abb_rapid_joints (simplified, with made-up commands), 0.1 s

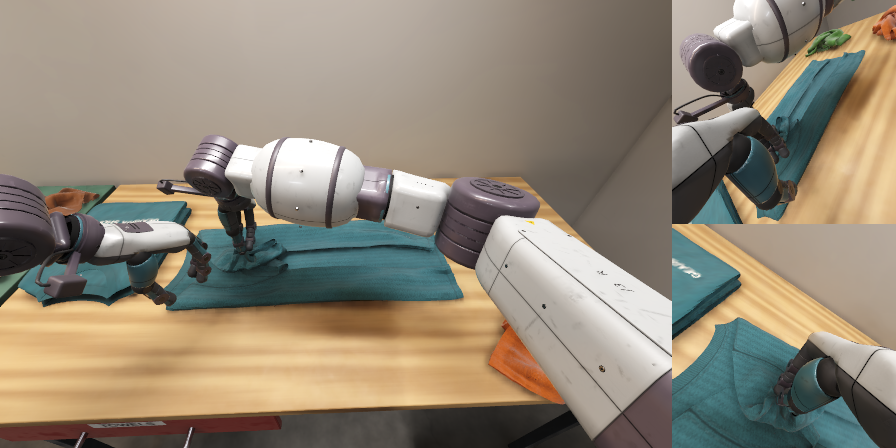R joints 105 5 -83 86 55 -91 79, 707 230 880, -28 0 -96, 96 0 -28, 0, tips 21 51 154, 30 63 155, 7 61 153. L joints 80 84 -54 138 69 -57 27, 534 275 958, 0 0 -100, -86 52 0, 39, tips 21 -28 153, 30 -88 155, 6 -88 154. Torso joints 412. Base. Head 0 41. Camera 229 0 1371, 75 0 -66, 0 -100 0
T_ROB_R: MoveAbsJ [104.9,5.2,-82.7,86.2,54.9,-90.8,78.7], v10, fine, tool0;
T_ROB_R: g_MoveTo 0.0;
T_ROB_R: Set_thumb [20.6,50.8,153.7];
T_ROB_R: Set_index [30.3,63.0,155.0];
T_ROB_R: Set_middle [6.8,61.3,153.1];
T_ROB_L: MoveAbsJ [79.9,84.1,-54.3,138.3,69.2,-56.5,26.6], v10, fine, tool0;
T_ROB_L: g_MoveTo 39.4;
T_ROB_L: Set_thumb [21.2,-28.3,152.9];
T_ROB_L: Set_index [30.1,-88.2,154.9];
T_ROB_L: Set_middle [5.7,-88.0,154.3];
Set_torso [411.6];
Set_base [0.0,0.0,0.0];
Set_head [-0.1,41.3];

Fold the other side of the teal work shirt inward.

T_ROB_R: MoveAbsJ [106.4,5.2,-83.2,86.9,54.9,-90.7,79.5], v80, fine, tool0;
T_ROB_R: g_MoveTo 0.3;
T_ROB_R: Set_thumb [26.4,90.4,134.1];
T_ROB_R: Set_index [27.5,35.6,141.8];
T_ROB_R: Set_middle [7.1,52.6,148.2];
T_ROB_L: MoveAbsJ [80.0,84.1,-54.2,138.4,69.3,-56.6,26.6], v10, fine, tool0;
T_ROB_L: g_MoveTo 39.6;
T_ROB_L: Set_thumb [21.5,-28.3,152.9];
T_ROB_L: Set_index [30.0,-88.3,154.9];
T_ROB_L: Set_middle [5.7,-88.1,154.3];
Set_base [-0.1,0.0,0.0];
Set_head [-0.2,41.3];
